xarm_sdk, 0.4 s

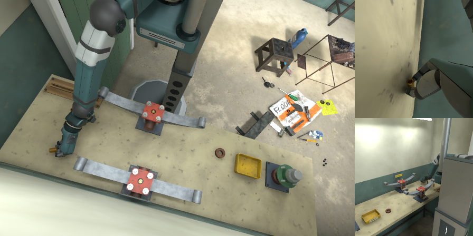R 314 674 13, 65 30 -69, -42 91 0, 7, tips 15 30 125, 16 60 125, 6 44 72. Base. Camera -61 741 866, -9 -41 -91, -95 -24 21
arm.set_servo_cartesian([313.6, 673.8, 13.3, -179.8, 46.1, -155.0])
arm.set_gripper_position(59)
arm.move_thumb(15.2, 30.3, 124.5)
arm.move_index(15.8, 60.1, 125.4)
arm.move_middle(6.5, 43.7, 71.9)
base.move(0.0, 0.0, 0.0)

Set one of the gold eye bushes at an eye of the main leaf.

arm.set_servo_cartesian([313.5, 674.0, 20.2, -180.0, 45.6, -155.6])
arm.set_gripper_position(0)
arm.move_thumb(16.1, 41.3, 121.5)
arm.move_index(17.2, 50.9, 122.2)
arm.move_middle(6.5, 43.7, 68.9)
